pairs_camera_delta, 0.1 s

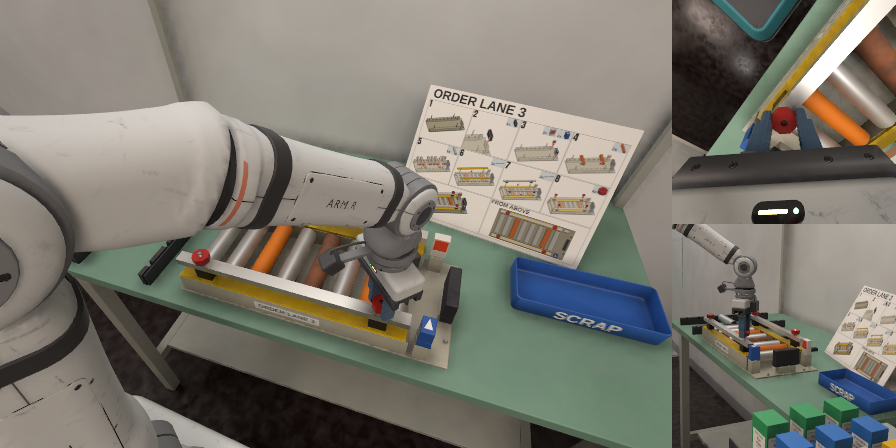R 73 127 584, 0 71 71, -44 -64 63, 29. Base. Camera 616, 1 -71 -71

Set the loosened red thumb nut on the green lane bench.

position x=+0 y=-6 z=-5 rotation rx=+0.0 ry=+0.0 rz=+0.1 grip=-29
